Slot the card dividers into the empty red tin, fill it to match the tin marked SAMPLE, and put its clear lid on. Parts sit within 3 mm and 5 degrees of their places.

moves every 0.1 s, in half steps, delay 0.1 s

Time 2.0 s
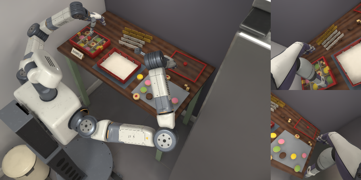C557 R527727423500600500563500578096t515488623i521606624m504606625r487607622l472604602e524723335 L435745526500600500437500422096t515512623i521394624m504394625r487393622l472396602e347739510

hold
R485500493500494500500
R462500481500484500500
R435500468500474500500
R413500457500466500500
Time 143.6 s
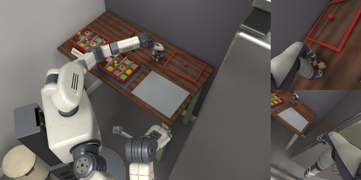C557 R509710326500600500559500581096t515488623i521606624m504606625r487607622l472604602e497709238 L533805517500600500408500460020t515480625i515433626m506457573r490460565l479461559e431762486

Lt500492499m500500497r500500497l500500497
L500498500m500500497
L500496500
L500490500500498500500t501493499m500499498r500499498l500499499
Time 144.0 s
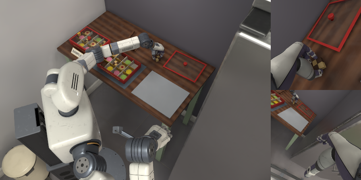C557 R509710326500600500559500581096t515488623i521606624m504606625r487607622l472604602e497709238 L533805517500600500408500460020t515479624i515432626m507456569r490460561l479461555e431762486

L498466499500496500500
L493440496500490500500
L469432486500484500500
L444442473500478500500
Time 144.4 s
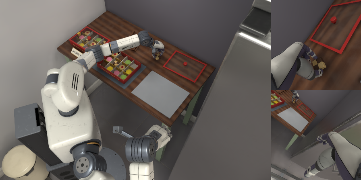C557 R509710326500600500559500581096t515488623i521606624m504606625r487607622l472604602e497709238 L532798517500600500410500457020t515479625i515432626m507455567r491459559l479460554e430760487

L423462464500474500500
L414482459500474500500
L409496457499474502500
L409500457497474501500
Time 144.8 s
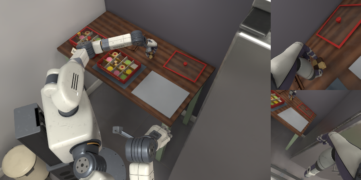C557 R509710326500600500559500581096t515488623i521606624m504606625r487607622l472604602e497709238 L518789510501600501419501442020t515479625i515432626m507455567r491459559l479460554e416756491

L409502457497474501500e416446512
L413504459499474502500
L425512465499478502500
L446520474499484502500
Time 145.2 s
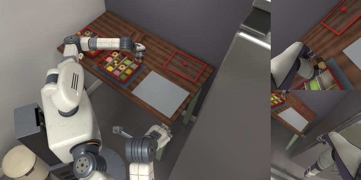C557 R509710326500600500559500581096t515488623i521606624m504606625r487607622l472604602e497709238 L499789502500600501431501427020t515479625i515432626m507455567r491459559l479460554e399746494

L473516487497492501500
L491508497
hold
L500500500
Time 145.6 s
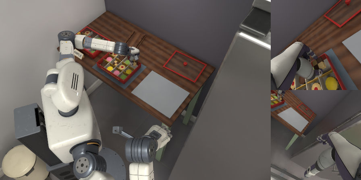C557 R509710326500600500559500581096t515488623i521606624m504606625r487607622l472604602e497709238 L492792498500600500437500422020t515479625i515432626m507455567r491459559l479460554e393739494

L500502500
L502514501
L501524503500502500500
L501520503
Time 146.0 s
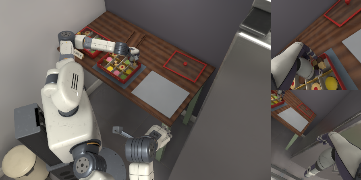C557 R509710326500600500559500581096t515488623i521606624m504606625r487607622l472604602e497709238 L492793498500600500437500423020t515479625i515432626m507455567r491459559l479460554e393740494

hold
hold
hold
Lt500496499i500504499
L500498500t500499500i500501500
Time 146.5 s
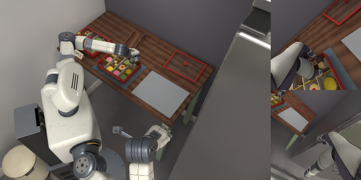C557 R509710326500600500559500581096t515488623i521606624m504606625r487607622l472604602e497709238 L492796498500600500436500423020t515479624i515432626m507455567r491459559l479460554e393741494

L500494500t500502500i500498500
L500488500t500504500i500496500
L500484500t500505500i500493500m500500502r500500502l500500501
L500486500t500502500m500501504r500501503l500500503
L500492500t500499500m500501505r500502503
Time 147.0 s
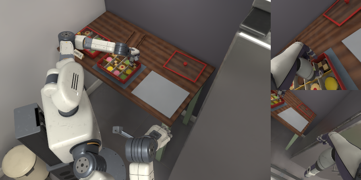C557 R509710326500600500559500581096t515488623i521606624m504606625r487607622l472604602e497709238 L492793498500600500436500423026t515483625i515428626m507456567r491459560l479460554e393740494

Lm500501504r500501503l500500503
Lm500500503
L500500500t500499500r500500502
Ll500500501
Lt515494500i500491500m499500506r500500502
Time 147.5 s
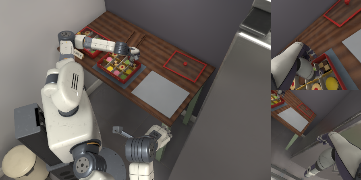C557 R509710326500600500559500581096t515488623i521606624m504606625r487607622l472604602e497709238 L492792498500600500436500423027t515482625i515424626m507457574r491461564l478460558e393740494

Lt541473492i503467495m498490531r499502515l500501507
Lt551452477i505450485m497447551r497477547l497495528
Lt534438461i508453479m498403528r493425548l488460544
Lt502440456i509469479m500405492r493396511l478426523
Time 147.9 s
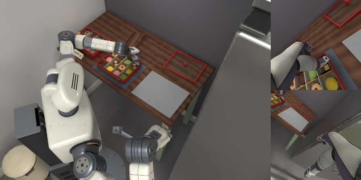C557 R509710326500600500559500581096t515488623i521606624m504606625r487607622l472604602e497709238 L492792498500600500436500423028t565447611i519381617m503425623r489452602l480458580e393740494

Lt487461472i506484486l485430498
Lt488482487i503495496m501489492r499475487l497459483
Lt492496499i501503504m500510508r500499499l501490493
Lt495507509i502514512m500554522r501523514l501504503
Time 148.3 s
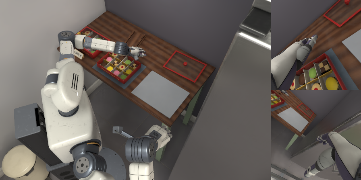C557 R509710326500600500559500581096t515488623i521606624m504606625r487607622l472604602e497709238 L492792498500600500436500423028t560398575i526359600m504350606r483360602l459384592e393740494

Lt490515516i503517513m501596495r505575510l507543515
Lt482520516i502522514m501590453r507596471l516575492
Lt480516510i501516509m500549442r505567444l516567460
Lt487510506i500512506r502523452l517530454
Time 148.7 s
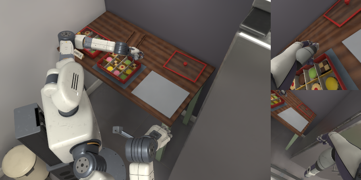C557 R509710326500600500559500581096t515488623i521606624m504606625r487607622l472604602e497709238 L492792498500600500436500423000t543415592i529382618m505458588r489455596l466450594e393740494

Lt493504501l505505476
Lt499502501m500499494r500500495l499500491
L497500501500502500500t500501500r500500498l499499497
L479500506500510500500t500501500r500500498l500499497
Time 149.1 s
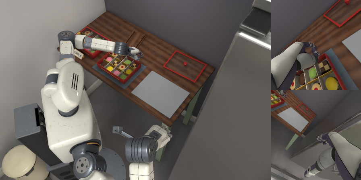C557 R509710326500600500559500581096t515488623i521606624m504606625r487607622l472604602e497709238 L492792498500600500436500423000t533421595i529390621m506460566r490463562l478463557e393740494

L461500508500520500500r500499496
L449500508500528500500e497284497
L440500510500534500500
L432500515500534500500
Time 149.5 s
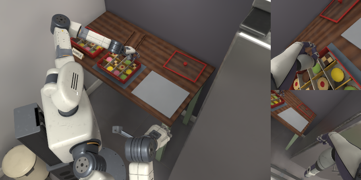C557 R508710326500600500559500581096t515488623i521606624m504606625r487607622l472604602e497709238 L485793500500600500427500432000t533421595i529390621m506460564r490462559l478462555e391712495

L430500515498534499500
L434506516498536499500
L436512515500536500500
L453526510500528500500
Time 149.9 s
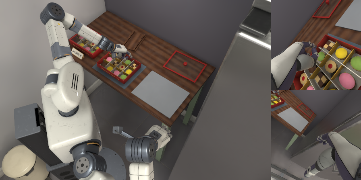C557 R509710326500600500559500581096t515488623i521606624m504606625r487607622l472604602e497709238 L469794504500600500410500456000t533422595i529390621m506460564r490462558l478462555e389689488

L475540505500516500500
L493542502
L497530501
L500514500500500500500
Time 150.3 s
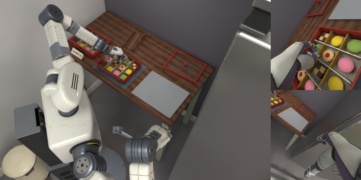C557 R509710326500600500559500581096t515488623i521606624m504606625r487607622l472604602e497709238 L464800505500600500406500465000t533422595i529390621m506460564r490462558l478462555e386692488

L501504498
hold
hold
hold
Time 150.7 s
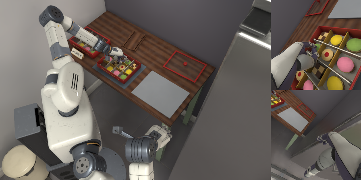C557 R509710326500600500559500581096t515488623i521606624m504606625r487607622l472604602e497709238 L464802505500600500406500465000t533422595i529390621m506460564r490462558l478462555e386694489

L500502500
hold
L500502500
hold
L502502501
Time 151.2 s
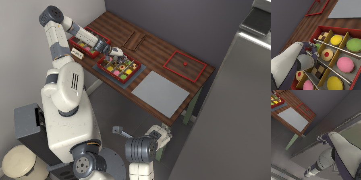C557 R509710326500600500559500581096t515488623i521606624m504606625r487607622l472604602e497709238 L464802505500600500406500465000t533422595i529390621m506460564r490462558l478462555e386694489

L501502503
hold
L499502504
hold
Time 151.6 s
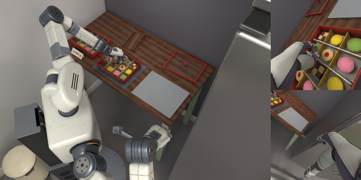C557 R509710326500600500559500581096t515488623i521606624m504606625r487607622l472604602e497709238 L464802505500600500406500465000t533422595i529390621m506460564r490462558l478462555e386694489

hold
hold
L500484500
L500464500i499500500
L500454500
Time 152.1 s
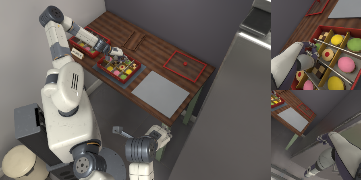C557 R509710326500600500559500581096t515488623i521606624m504606625r487607622l472604602e497709238 L464802505500600500406500465000t533422595i529390621m506460564r490462558l478462555e386693489

L501458498
L501474498
hold
Li501500500
